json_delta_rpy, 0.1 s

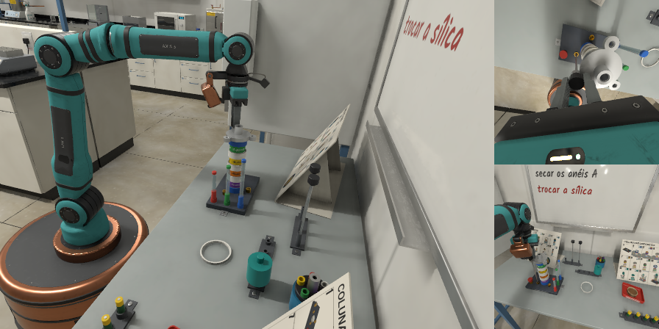R 679 42 247, 0 -1 -100, 38 -92 0, 26. Camera 855 -831 588, -12 87 -49, 98 18 7

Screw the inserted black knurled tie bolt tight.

{"arm": {"grip": 0.15}}
